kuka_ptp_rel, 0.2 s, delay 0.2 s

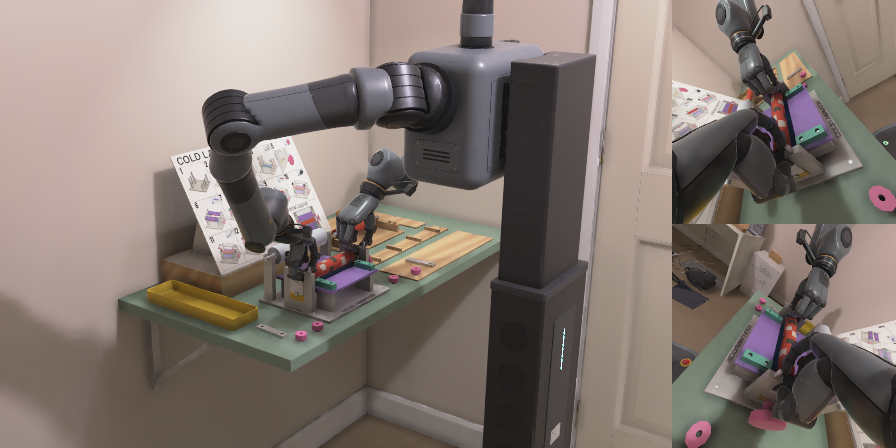R joints 64 69 -114 107 -26 10 79, 408 -120 84, 1 5 -100, 20 98 5, 7, tips 17 29 108, 25 60 109, 6 44 75, -13 40 66. L joints 67 64 -116 106 -27 7 84, 410 88 84, 1 -5 -100, -19 98 -5, 6, tips 17 -30 108, 25 -61 109, 6 -43 75, -13 -40 66. Torso joints 759. Base. Camera -740 1518 799, 56 -77 -31, -80 -59 0

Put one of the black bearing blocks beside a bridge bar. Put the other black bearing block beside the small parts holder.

R: PTP_REL {A1 0.03, A2 0.00, A3 -0.04, A4 0.05, A5 -0.02, A6 -0.05, A7 0.03}
R: GRIP(0.0)
R: SET_thumb({thumb_x 0.5, thumb_y 2.1, thumb_z -0.6})
R: SET_index({index_x -0.5, index_y -1.7, index_z -0.5})
R: SET_middle({middle_x 0.0, middle_y 0.1, middle_z -2.7})
R: SET_ring({ring_x 0.0, ring_y 0.0, ring_z -2.7})
L: GRIP(0.0)
L: SET_thumb({thumb_x 0.0, thumb_y -2.6, thumb_z -1.1})
L: SET_index({index_x -0.5, index_y 3.3, index_z -1.1})
L: SET_middle({middle_x 0.0, middle_y -0.1, middle_z -1.6})
L: SET_ring({ring_x 0.0, ring_y 0.0, ring_z -1.4})
